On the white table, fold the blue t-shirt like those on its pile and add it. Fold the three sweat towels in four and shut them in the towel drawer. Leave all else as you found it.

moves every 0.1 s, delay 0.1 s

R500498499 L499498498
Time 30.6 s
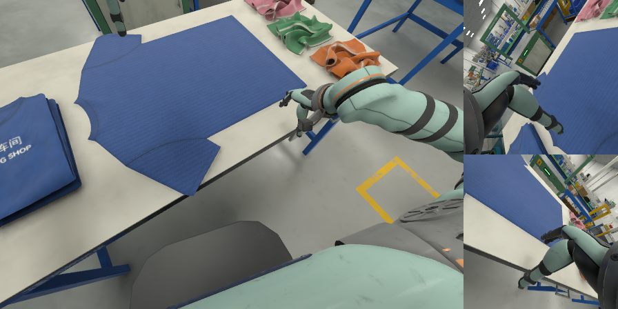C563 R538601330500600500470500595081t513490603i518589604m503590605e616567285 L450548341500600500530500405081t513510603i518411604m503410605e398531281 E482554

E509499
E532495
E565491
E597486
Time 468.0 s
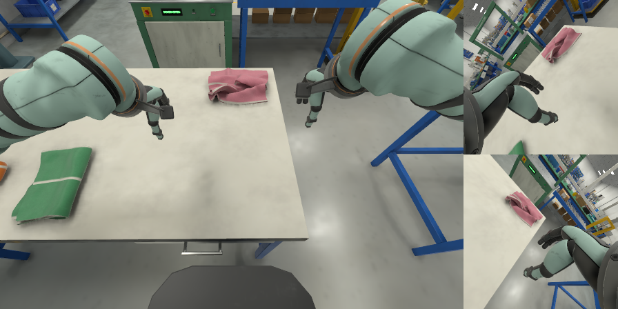C556 R533571328500600500500500600055t512506605i518573606m504573605e602551290 L456579326500600500500500400054t513494605i518427605m504427605e386558289 E500546

hold
L503500504502500500500t500497500i500503500m500503500
L507502511503500500500t500495500i500505500m500505500
L511505518505500500500m500505500
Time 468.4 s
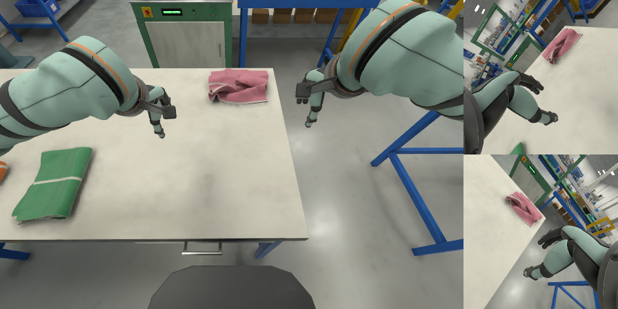C555 R533571328500600500500500600055t512506605i518573606m504573605e602551290 L457579328500600502500502400052t513493605i518429605m504428605e387559290 E500546

L513507523507500500500t500496500i500505500m500505500
L515510526508500500500t500501500i500501500m500501500
L516511528509500500500t500495500i500504500m500502500
L516512529509500500500t500499500i500501500
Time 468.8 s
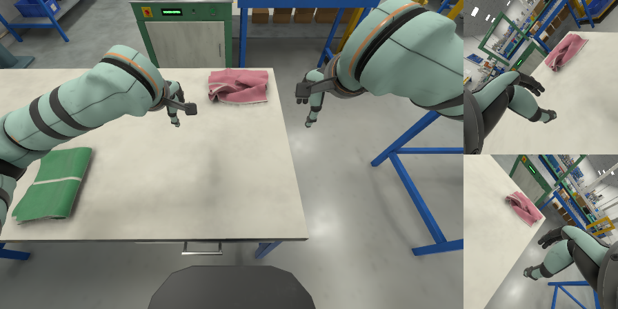C556 R533571328500600500500500600055t512506605i518573606m504573605e602551290 L464584341500599513500513401044t513489605i518433605m504433605e396569293 E500546

L515514529509500500500t500496500i500503500m500502500
L514515529510500500500t500499500i500499500
L513515529510500499500i500499500
L512516528510500499500i500499500
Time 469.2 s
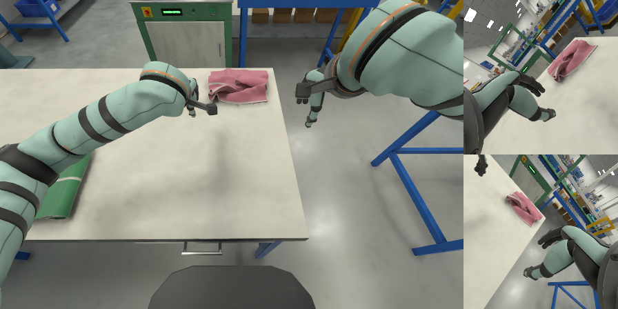C556 R533571328500600500500500600055t512506605i518573606m504573605e602551290 L469590354499597524500524403039t513486605i518435605m504435605e402574295 E500546

L511517528510500500500
L511518528510500500500
L510520528510500499500
L509521527511500499500
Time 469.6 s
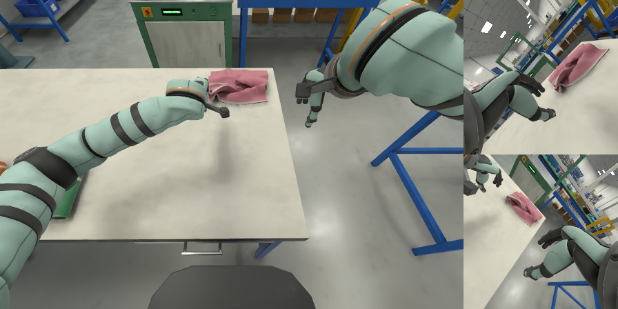C556 R533571328500600500500500600055t512506605i518573606m504573605e602551290 L474598367499593537501537407039t513486605i518434605m504435605e408579296 E500546

L509522526511501500500
L508521523509501500500
L506519520508500499500e514503503
L504515516507500499500
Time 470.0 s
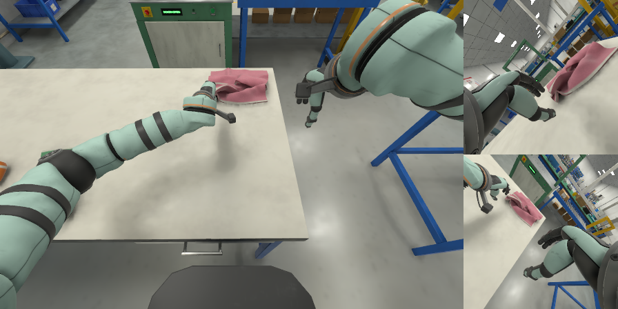C556 R533571328500600500500500600055t512506605i518573606m504573605e602551290 L478608379499587549501549413039t513486605i518434605m504435605e415582296 E500546

L503510511505501500500
L501505505503500500500
hold
hold
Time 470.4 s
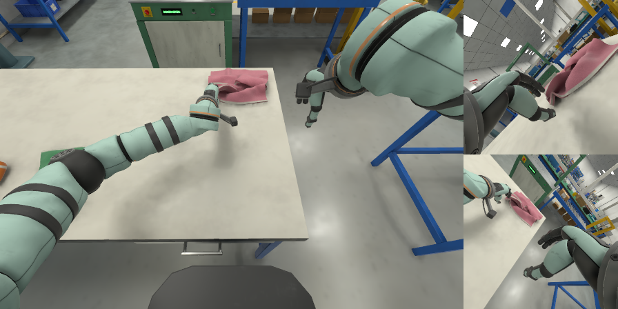C556 R533571328500600500500500600055t512506605i518573606m504573605e602551290 L479612384499584554501554416039t513486605i518434605m504435605e418583297 E500546

hold
L499498499
hold
L498498499
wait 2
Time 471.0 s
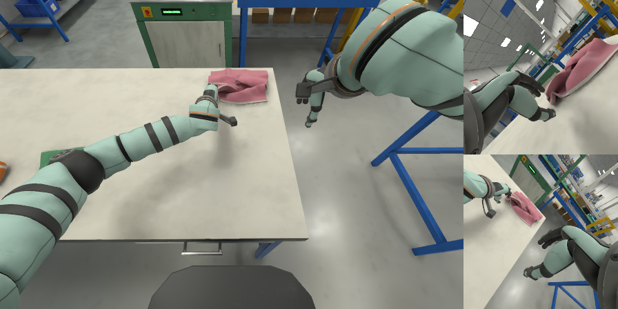C556 R533571328500600500500500600055t512506605i518573606m504573605e602551290 L479612384499584554501554416039t513486605i518434605m504435605e418583297 E500546

hold
L499498499500499500500t500495500i500505500m500505500
L498499499500497500500
L498499499501494500500t500495500i500505500m500505500
L497499500501492500500i500502500m500501500
L497500501501491500500t500492498i500505499m500503499
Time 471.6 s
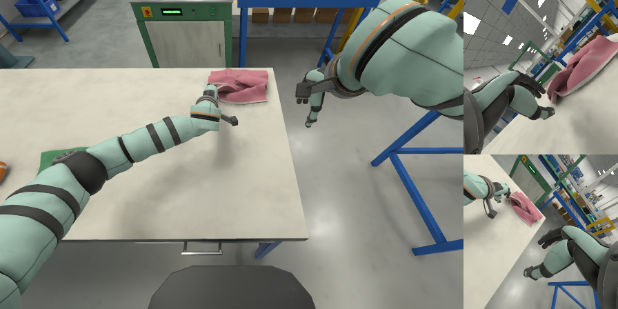C556 R533571328500600500500500600055t512506605i518573606m504573605e602551290 L478612384497584555505555417030t513482605i518439605m504439605e420584296 E500546

L497501501501491500500t500498500i500502500m500501500
L498502502501491500500
L498503504501490501500
L498503504502490501500
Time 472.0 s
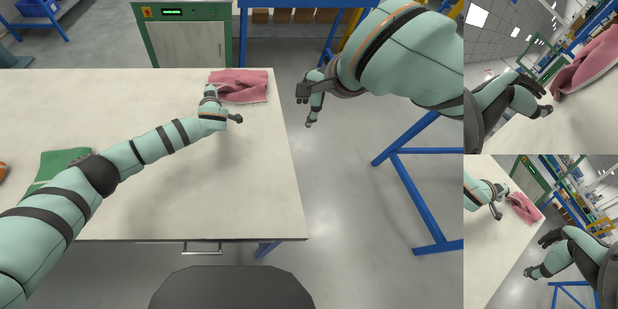C556 R533571328500600500500500600055t512506605i518573606m504573605e602551290 L477614385489583555516556418025t513479604i518442605m504441605e426586296 E500546

L498504505502491500500t500501500
L498505507501493500500
L498505508500495500500
L499504508500497500500
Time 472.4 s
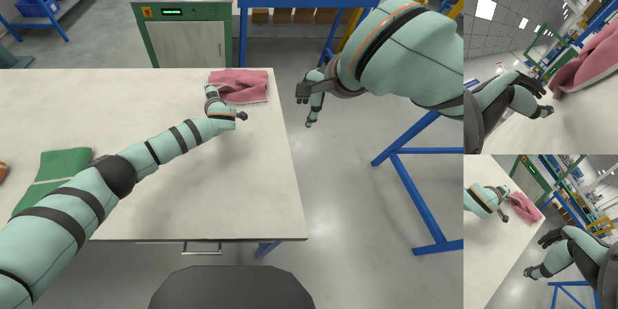C556 R533571328500600500500500600055t512506605i518573606m504573605e602551290 L476616388481582554527557422026t513480605i518442605m504441605e434587296 E500546

L498504508
L499502504
hold
hold
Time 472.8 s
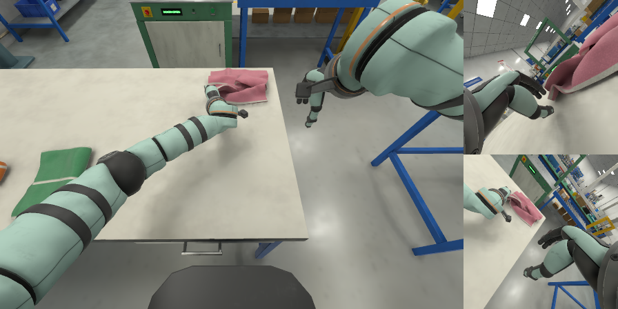C556 R533571328500600500500500600055t512506605i518573606m504573605e602551290 L475619392480582553529557423026t513480605i518442605m504441605e438585297 E500546

hold
L499498499
L500499502
L501500505
L501501505
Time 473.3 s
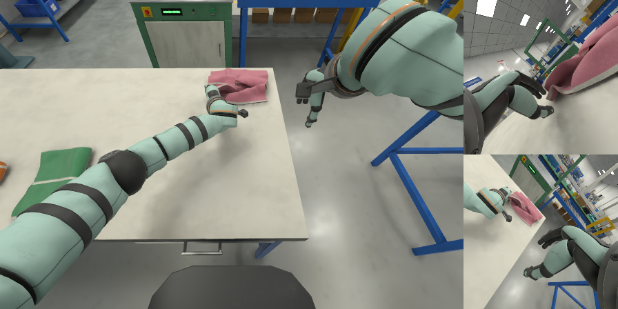C556 R533571328500600500500500600055t512506605i518573606m504573605e602551290 L476619393480582553529557423026t513480605i518442605m504441605e439585298 E500546

L501501505
L501501505
L502501505
L503500505
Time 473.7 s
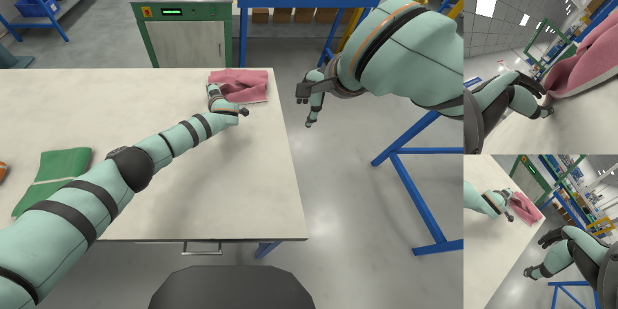C556 R533571328500600500500500600055t512506605i518573606m504573605e602551290 L477621396480582553529557423026t513480605i518442605m504441605e443583298 E500546

L502499504
L501499502
hold
Lt500501500
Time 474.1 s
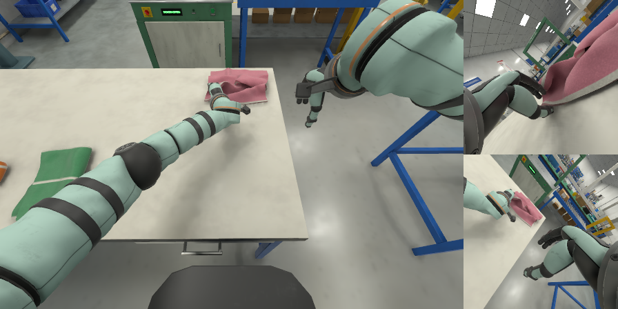C556 R533571328500600500500500600055t512506605i518573606m504573605e602551290 L478621398480582553529557423026t513479605i518442605m504441605e448580299 E500546

hold
L498499498
L496499499501503500500
L495499501501507500500t500502500
L494498502500508500500e483498503
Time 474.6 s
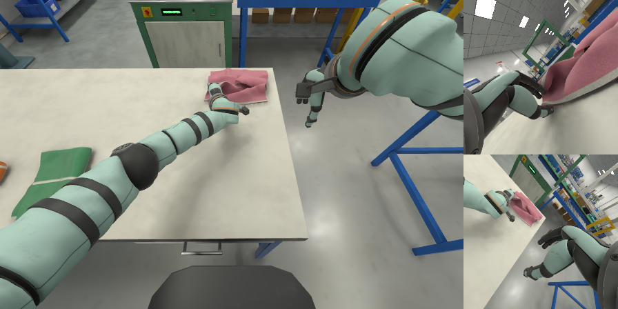C556 R532571328500600500500500600055t512506605i518573606m504573605e602551290 L477621398482582555526558423025t513479604i518442605m504441605e446581299 E500546

L493498501500508500500e484497503
L494499501500507500500t499502500e485498502
L495499501500507500500e488498502
L496499500
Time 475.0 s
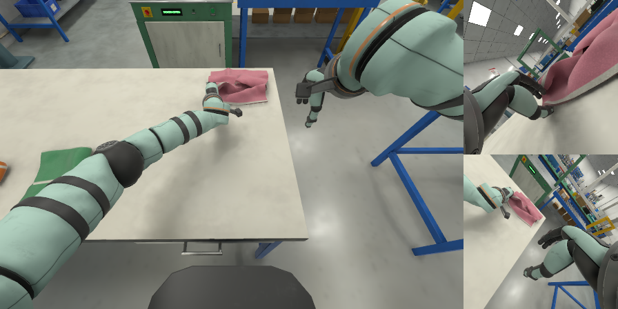C556 R533571328500600500500500600055t512506605i518573606m504573605e602551290 L476621400488582556517558420025t513479604i518442605m504441605e438580300 E500546

Lt499503501
hold
hold
L499500500t500497500i500505500m500505500
L499500501t500496500
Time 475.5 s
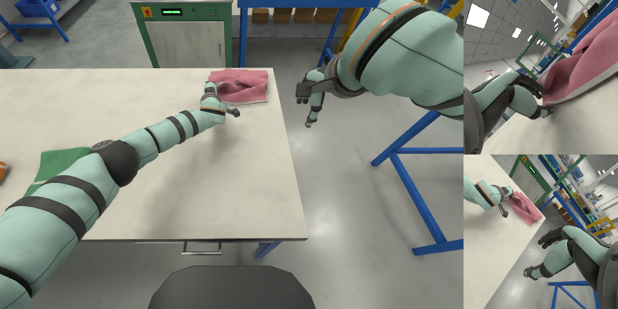C556 R533571328500600500500500600055t512506605i518573606m504573605e602551290 L475621400489582556515558420025t513479604i518442605m504441605e436580300 E500546

L498501501t500496500i500506500m500505500
L499500501t500497500i500506500m500505500
L499500501t500497500i500506500m500505500
L499500501i500506500m500505500
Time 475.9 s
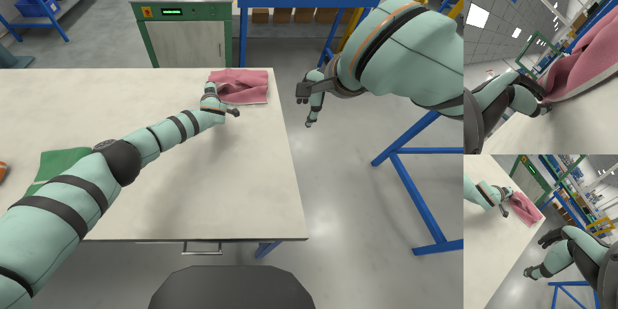C556 R533571328500600500500500600055t512506605i518573606m504573605e602551290 L475622401489582556515557420013t513473604i518449606m504447605e437580300 E500546

L499500500t500498501i500506500m500505500
L499500500t500498501i500506500m500505500
L498500501t499497500i500506499m500505499
L499500502t499497500i500507498m500506499
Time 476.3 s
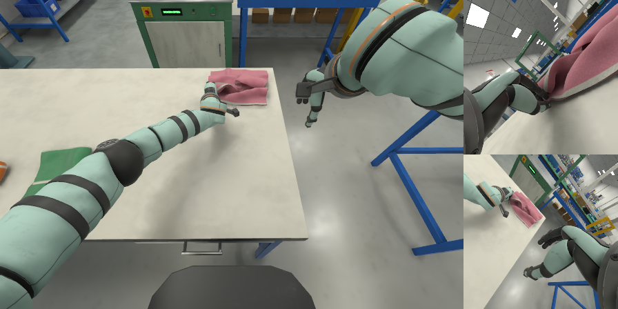C556 R533571328500600500500500600055t512506605i518573606m504573605e602551290 L475622402489582556515558420002t513469604i518455606m504453606e439580301 E500546

L499499501t499496500m500505500
Li500506498m500504500
Lt500501500m500505500
Lt500495499i499504499m500502499
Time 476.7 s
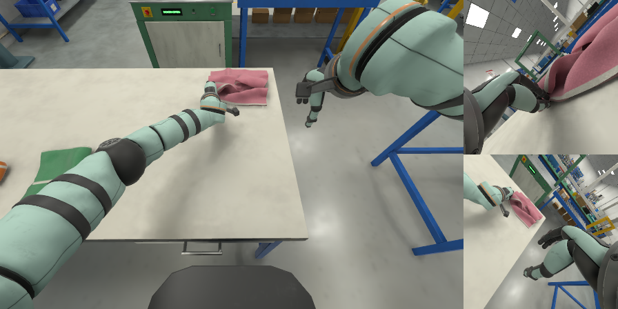C556 R533571328500600500500500600055t512506605i518573606m504573605e602551290 L475622403489582556515558420000t512467605i519457606m504458606e440579301 E500546

Lt501488496i498508497m500503498
Lt502482493i498512495m500504497
Lt502482492i498512494m500505497
Lt503483493i497512495
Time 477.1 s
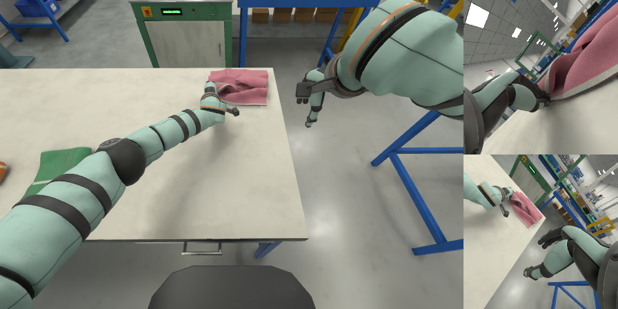C556 R533571328500600500500500600055t512506605i518573606m504573605e602551290 L475623402489582556515558420000t512463604i520461605m503460605e440579300 E500546

Li496509496m501506497
hold
Li498510495
hold
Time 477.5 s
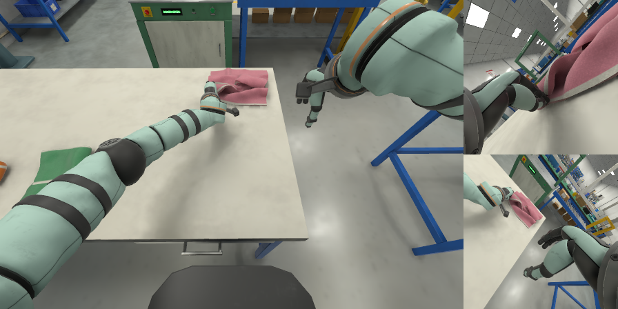C556 R533571328500600500500500600055t512506605i518573606m504573605e602551290 L475623402489582556515558420000t510461603i516462604m503459605e440579300 E500546

hold
hold
hold
L499498497
hold
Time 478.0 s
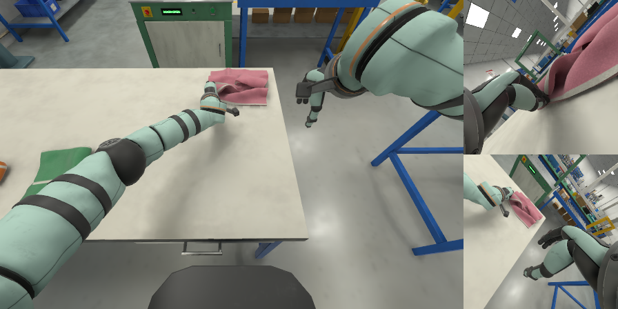C556 R533571328500600500500500600055t512506605i518573606m504573605e602551290 L475623402489582557515558420000t510460603i517462604m503459605e440579300 E500546

hold
hold
L499499499
hold
L498499498
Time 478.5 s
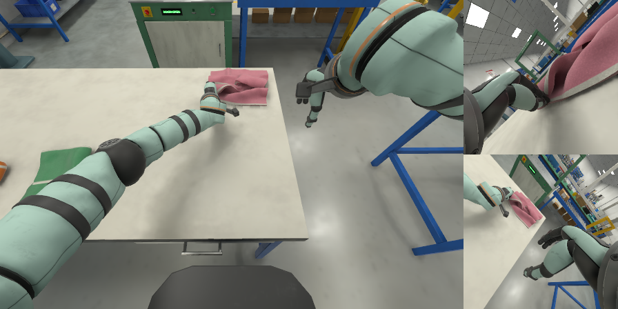C556 R533571328500600500500500600055t512506605i518573606m504573605e602551290 L474623402489582557515558420000t511460603i517463604m503459605e440579300 E500546

hold
L497498496
L497498494
L497499493
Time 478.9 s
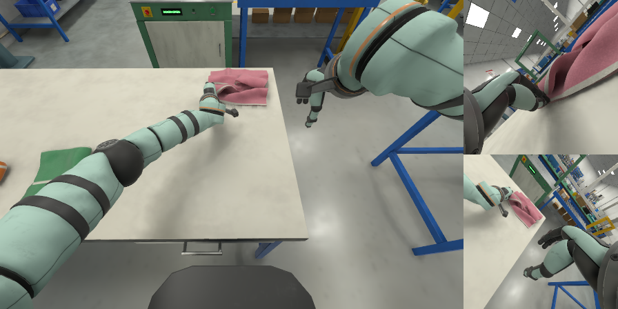C556 R533571328500600500500500600055t512506605i518573606m504573605e602551290 L474623402489582556515558420000t511460603i517462604m503459605e439580300 E500546

L497499492
L497498489
L498498487
L497499484
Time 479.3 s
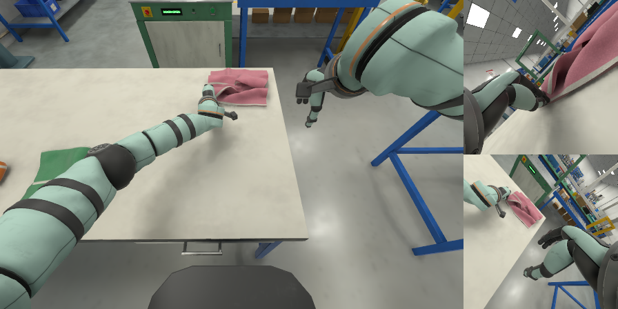C556 R533571328500600500500500600055t512506605i518573606m504573605e602551290 L473623398489582557515558420000t511460603i517462604m503459605e434582299 E500546

L498498482
L498499481
L498499481
L498498484e489503496
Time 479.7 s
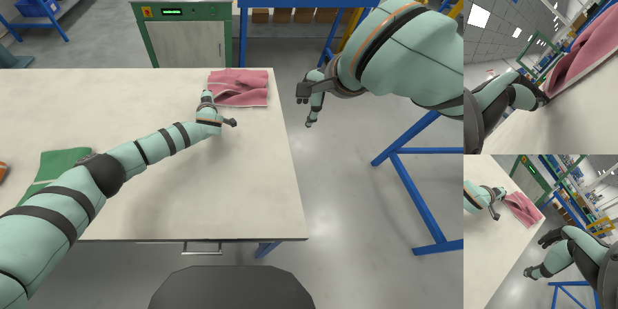C556 R533571328500600500500500600055t512506605i518573606m504573605e602551290 L472623390489582557515558420000t511460603i517462604m503459605e427586296 E500546

L499499487
L499498493
hold
Lt503491497i500505498m500503498
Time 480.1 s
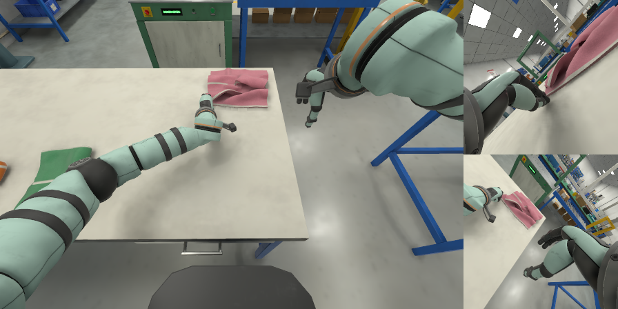C556 R533571328500600500500500600055t512506605i518573606m504573605e602551290 L472623386489582557515558420000t511460603i518462604m503459605e423588295 E500546

hold
Lt503499500i499500500m500501499
Lt501504501i500497501m500499500
L500499499
Lt501502500
Lm500501500
hold
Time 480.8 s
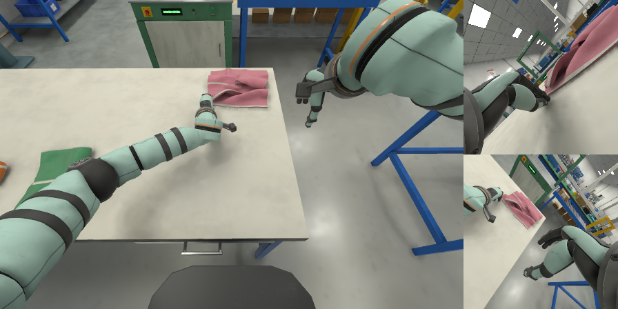C556 R533571328500600500500500600055t512506605i518573606m504573605e602551290 L472623386489582556515558420000t510461603i518460605m503458606e423588295 E500546

Lt501501500i501499501
hold
Lt500501500
Li501500500
R499501502501500500500t500505500i500496500m500495500 L500497499500501500500
R499504507502499500500 L501495499
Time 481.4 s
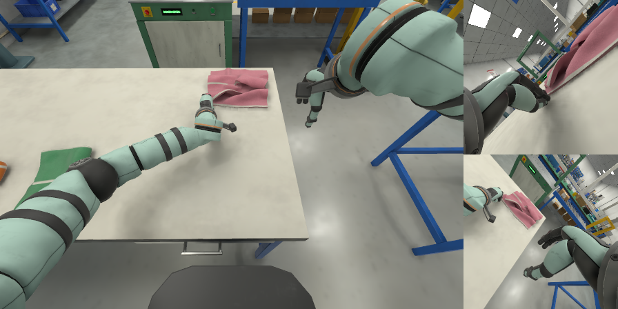C556 R533571328500600500500500600055t512506605i518573606m504573605e602551290 L472623386489582556515558420000t511461602i519459605m503458606e423588295 E500546

R500509514504498500500t500505500i500496500m500495500 L501493499500502500500
R500513521506498500500t500504500i500495500m500495500 L502491499499503499500t500501500
R499516525508497500500t500504500m500495500 L503490499499503499500
R498519529509497500500t500504500i500495500m500495500 L504489499500503500500
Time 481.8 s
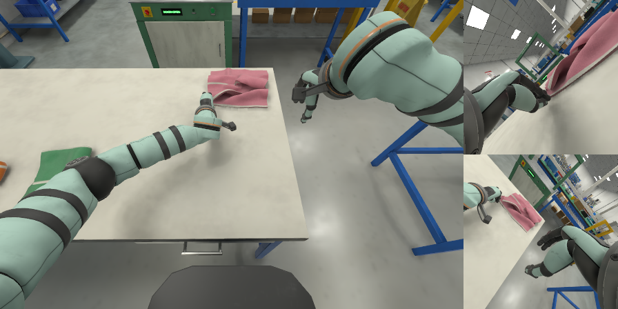C556 R533575335500600505498495600045t513511605i518568606m504567605e601559290 L473621386491582556513557419000t511461602i520460605m503458606e422587295 E500546

R498520531509497501500t500504500i500495500m500495500 L504489499500504500500
R499520532510496501500t500504500i500494500m500495500 L505490499499504500500
R499520532510496501500t500504500i500494500m500495500 L505492500499504500500
R498519532510497501500t500504500i500494500m500495500 L506494500500505500500
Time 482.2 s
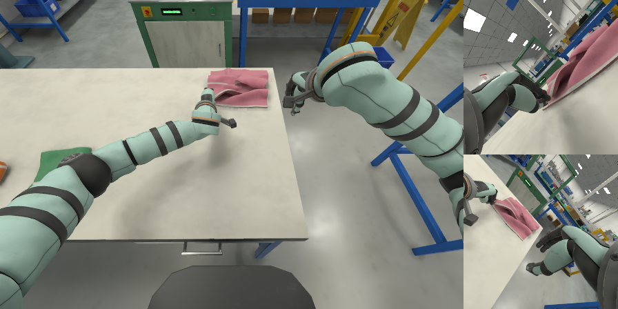C556 R532584349498598518492482598034t513515605i518562606m504561605e597573288 L475617386494583556508556418000t511462602i520460605m503458606e421585296 E500546

R497518534509497501500t500505500i500494500m500495500 L506494501500505500500
R496517535509496501500t500505500i500494500m500495500 L507494503500506500500
R495515535509496501500t500505500i500494500m500495500 L509495506499507500500
R494515535509496501500t500505500i500494500m500495500 L509496508499507500500
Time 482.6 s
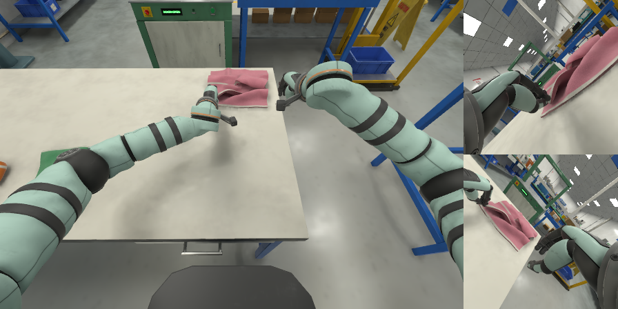C556 R531593365496595529488470595022t513520605i518555606m504555605e593580288 L479615387499583556501556417000t511462602i520460605m503458606e421582297 E500546

R493515536509496502500t500505500i500494500m500495500 L510495509500506499500
R492515535508497502500t500505500i500494500m500495500 L510496510500506499500
R492517533508497502500t500505500i500493500m500495500 L510496510500507500500
R493518532509496502500t500505500i500493500m500495500 L510496510499507500500
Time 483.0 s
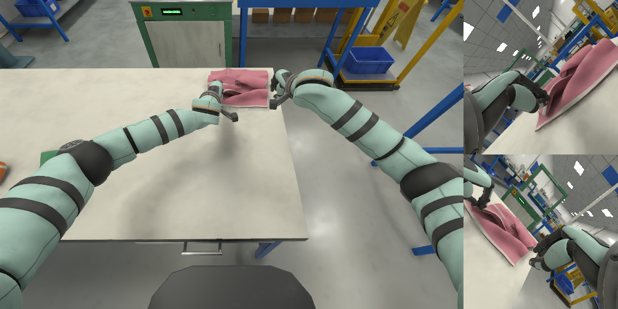C556 R528601382492592539483460590011t513526605i518548606m504549605e586582290 L483614392504583555494555417000t511462602i520460605m503458606e424579300 E500546

R493520530508496501500t500506500m500495500 L511499511499507500500
R493523529507496501500t500506500m500495500 L511504512499508500500
R494525524506495501500t500506500 L509509511499509500500
R496526514504496501500t500503499i500499499m500499499 L505514507499507500500t501498499i499504499m500504499
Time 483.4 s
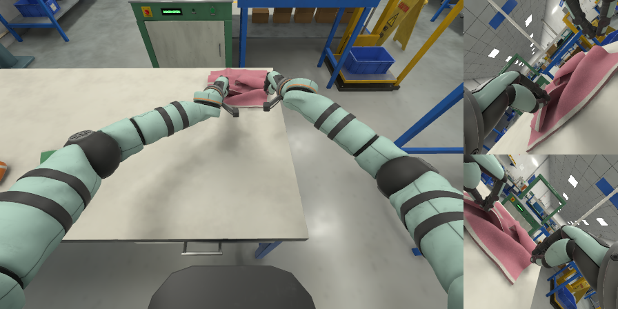C556 R525611396488587548479450584000t513532605i518542605m504544606e577584294 L489615398510584553484554417000t511462602i520460605m503458606e430575302 E500546

R497523505502498501500t500508497i499495498m500497498 L502515502500505500500t502491497i498508497m501506498
R499518499t501508497i499493498 L501513499500502500500t502486494i497511495m501508496
R499511496t501513495i499490496m500496498 L500509498t503486495i497509496
R500503497t502517493i499486494m500494498 L499503498
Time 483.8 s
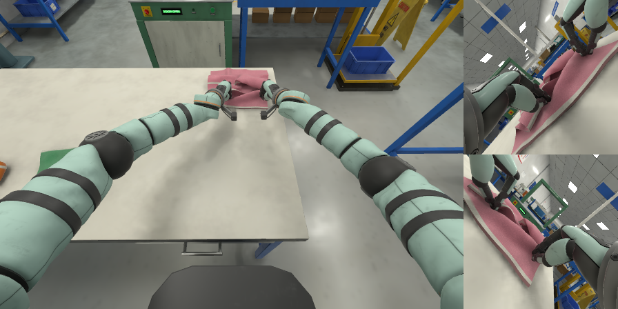C556 R523622400485585550476447582000t512535604i518542605m504541604e571586295 L491622400514585551477553418000t511460602i519463604m502460606e435576302 E500546

L499500498i501509496
Ri498487494
Lm503508496
hold
